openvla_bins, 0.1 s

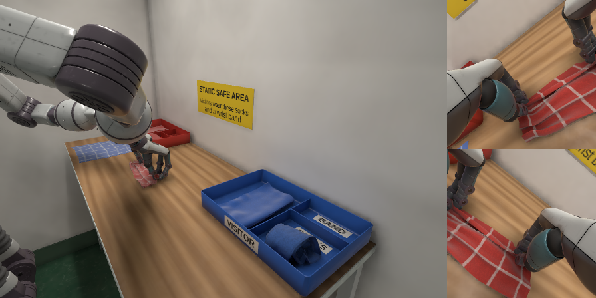R -268 104 992, -1 93 36, 74 -24 63, 0, tips 21 47 154, 30 63 155, 5 62 154. L -374 48 1135, -1 93 35, -87 17 -47, 0, tips 21 -48 154, 32 -63 155, 5 -62 155. Base. Camera 477, 1 -93 -36

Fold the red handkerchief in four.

128 127 128 128 128 128 0 128 128 128 128 128 128 128 128 128 128 127 128 128 128 128 0 128 128 128 128 128 128 128 128 128 128 128 128
